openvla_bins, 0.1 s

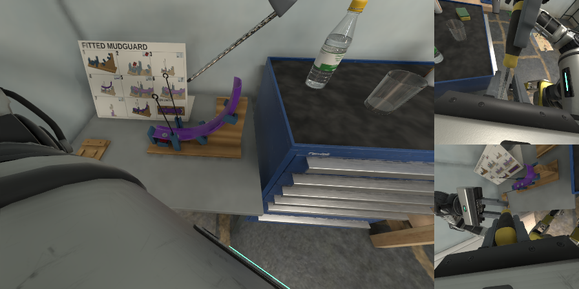R 132 -171 125, -70 16 69, 67 50 56, 29. L 76 -166 175, 69 67 28, -42 69 -59, 25. Base. Head 31 53. Camera 1262, 0 -60 -80

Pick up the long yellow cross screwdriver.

128 128 128 128 128 128 45 123 123 126 128 128 128 59 128 128 128 128 128
